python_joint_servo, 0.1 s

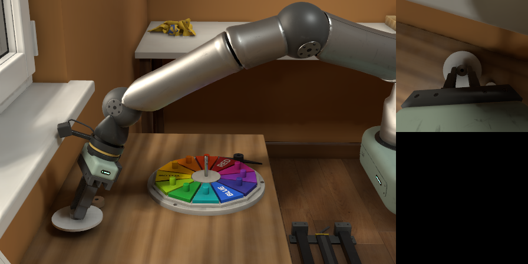R joints -37 66 -40 68 62 39 -42, 761 227 44, 41 17 -90, 39 -92 0, 25. Torso joints 496. Base. Camera 500 1226 603, 2 -93 -37, -100 -3 0
arm.servo_j([-0.645, 1.146, -0.695, 1.179, 1.081, 0.678, -0.729])
arm.gripper.move(0.025)
torso.move(0.496)
base.move(0.000, 0.000, 0.000)

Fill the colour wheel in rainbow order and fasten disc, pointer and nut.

arm.servo_j([-0.677, 1.007, -0.687, 1.416, 1.132, 0.628, -0.884])
arm.gripper.move(0.001)
torso.move(0.494)
